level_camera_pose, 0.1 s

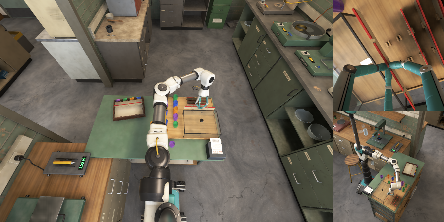R 281 949 619, -1 98 -21, 88 11 47, 0, tips 0 -4 198, 7 4 199, -4 2 199. Base. Head -88 58. Camera 1050, 0 85 52, 100 0 0
R570737405499598479588511547000t500500500i500500500m500500500 B500500500 E500500

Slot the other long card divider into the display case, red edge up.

R560724405500598480587510548016t500514494i479488491m519489491
